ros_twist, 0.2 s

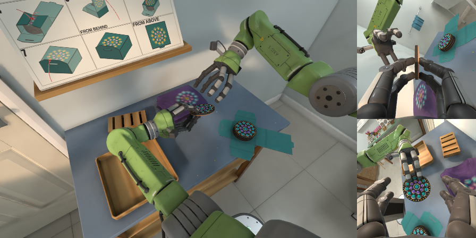R 546 47 1014, -28 74 -62, 90 -2 -43, 107, tips 18 -62 147, 18 61 147, -18 62 147, -18 -62 146. L 511 107 960, 21 -97 -9, -43 -1 -90, 4, tips 19 10 146, 18 -10 146, -18 -9 146, -18 11 146. Base. Camera 159 273 1399, 60 -19 -77, -32 -95 -2

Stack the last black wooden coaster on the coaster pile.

right_twist: {linear: {x: -0.027, y: 0.048, z: -0.069}, angular: {x: 0.00, y: 0.03, z: 0.00}}
right_gripper: {position: 0.101}
right_thumb: {thumb_x: 0.000, thumb_y: 0.015, thumb_z: 0.000}
right_index: {index_x: 0.000, index_y: -0.020, index_z: 0.005}
right_middle: {middle_x: 0.000, middle_y: -0.020, middle_z: 0.005}
right_ring: {ring_x: 0.000, ring_y: 0.023, ring_z: 0.005}
left_twist: {linear: {x: 0.000, y: 0.000, z: 0.000}, angular: {x: 0.00, y: 0.00, z: 0.00}}
left_gripper: {position: 0.000}
left_thumb: {thumb_x: 0.000, thumb_y: 0.000, thumb_z: 0.000}
left_index: {index_x: 0.000, index_y: 0.000, index_z: 0.000}
left_middle: {middle_x: 0.000, middle_y: 0.000, middle_z: 0.000}
left_ring: {ring_x: 0.000, ring_y: 0.000, ring_z: 0.000}
cmd_vel: {linear: {x: 0.000, y: 0.000}, angular: {z: 0.00}}
